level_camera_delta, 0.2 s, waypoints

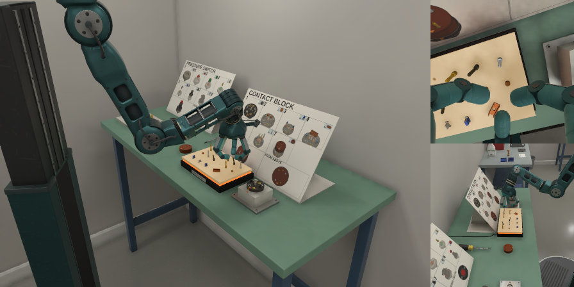R 57 559 1047, 1 100 0, -17 0 -99, 25, tips 0 -24 137, 16 9 136, -16 9 136. Base. Camera 650, 0 43 90, 100 1 0

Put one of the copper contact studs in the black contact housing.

R500512495500487501494t500505500i498499500m502499500 B500500500
